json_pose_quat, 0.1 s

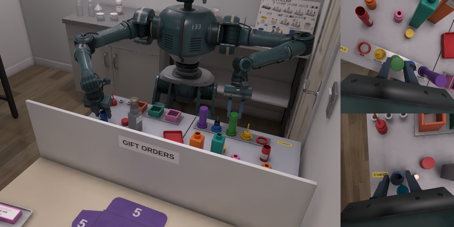R 479 -265 48, -37 -1 -93, -2 100 0, 45. L 406 288 103, 38 1 -93, 2 -100 0, 34. Base. Camera 1479 262 795, -81 -18 -56, -24 97 3
{"right": {"position": [0.479, -0.265, 0.048], "rotation": [0.191, 0.011, -0.982, 0.002], "gripper": 0.045}, "left": {"position": [0.406, 0.288, 0.103], "rotation": [0.002, -0.981, -0.009, -0.192], "gripper": 0.034}, "base": [0.000, 0.000, 0.000]}

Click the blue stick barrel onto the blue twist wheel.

{"right": {"position": [0.479, -0.265, 0.040], "rotation": [0.190, 0.011, -0.982, 0.002]}, "left": {"position": [0.406, 0.288, 0.096], "gripper": 0.023}}
